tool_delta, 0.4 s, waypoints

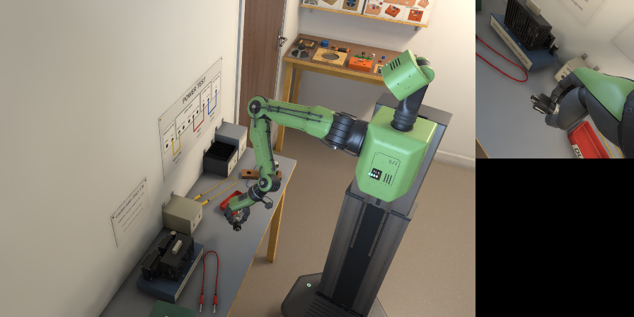R 50 1209 1113, -4 100 0, -100 -4 -2, 24, tips 15 27 124, 23 66 125, 6 67 125, -10 42 56. Base. Camera 1300, 3 63 78, 100 -4 0

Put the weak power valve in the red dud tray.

R501500501500500500485t501509498i500496499m500496499r500500500 B507500476
